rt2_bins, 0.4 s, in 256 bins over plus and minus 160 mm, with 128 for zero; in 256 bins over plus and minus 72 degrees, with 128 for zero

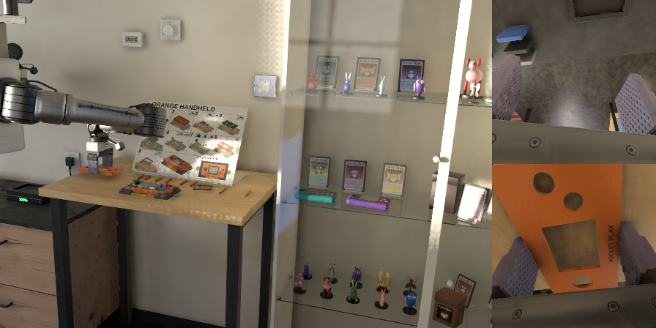R 429 -61 34, 0 0 -100, -95 -30 0, 79. L 412 444 262, 0 0 -100, 0 -100 0, 94. Base. Camera -739 -1544 527, 79 56 -25, 58 -81 3

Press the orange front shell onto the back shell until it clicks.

0 122 44 150 128 128 128 62 128 128 128 128 128 128 0 128 128 128
